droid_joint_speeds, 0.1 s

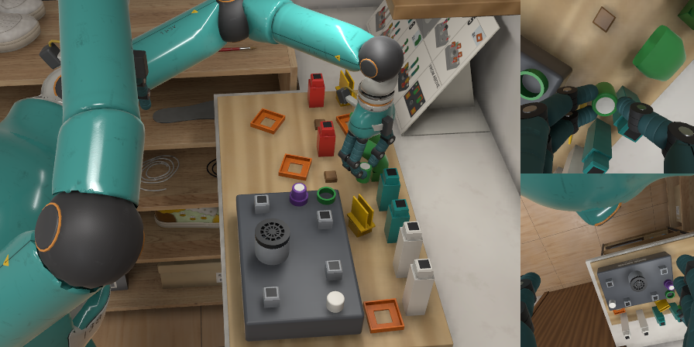R joints 153 37 -58 95 139 -106 18, 216 44 401, 0 0 -100, 0 100 0, 126, tips 0 -75 146, 12 74 147, -12 74 147. L joints 96 75 -64 85 -84 95 77, 549 337 110, 0 0 -100, 72 70 0, 17, tips 0 17 145, 12 -17 146, -12 -17 146. Torso joints 431. Base. Camera 495 -622 1030, -10 70 -71, 99 14 0

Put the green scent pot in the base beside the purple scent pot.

[0.00, 0.00, 0.00, 0.00, 0.00, 0.00, 0.00, 0.00, 0.000, 0.000, 0.000, 0.000, 0.000, 0.000, 0.000, 0.000, 0.000, 0.04, 0.14, 0.06, 0.50, 0.12, 0.06, 1.11, 0.98, 0.000, -0.009, -0.007, 0.000, 0.011, 0.003, 0.000, 0.000, 0.000, 0.000, 0.000, 0.000, 0.00]
